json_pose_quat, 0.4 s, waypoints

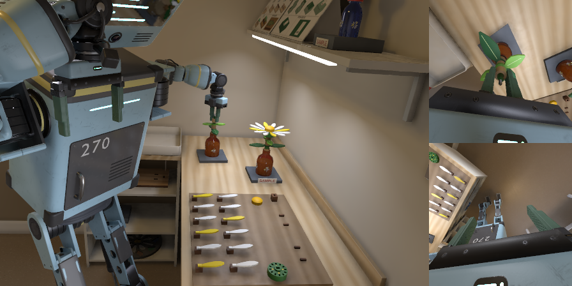R 303 -206 519, 0 0 -100, 0 -100 0, 110. L -66 807 218, -1 -1 -100, 100 -3 -1, 23. Base. Camera 828 -592 733, -50 79 -36, 83 56 7
{"right": {"position": [0.303, -0.206, 0.519], "rotation": [0.001, -1.000, 0.000, -0.001], "gripper": 0.110}, "left": {"position": [-0.066, 0.807, 0.218], "rotation": [0.001, -0.716, -0.698, 0.008], "gripper": 0.023}, "base": [0.000, 0.000, 0.000]}

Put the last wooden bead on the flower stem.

{"right": {"position": [0.303, -0.206, 0.521], "rotation": [0.000, -1.000, 0.000, 0.000]}, "left": {"position": [-0.066, 0.807, 0.210], "rotation": [0.003, -0.717, -0.697, 0.007], "gripper": 0.038}}
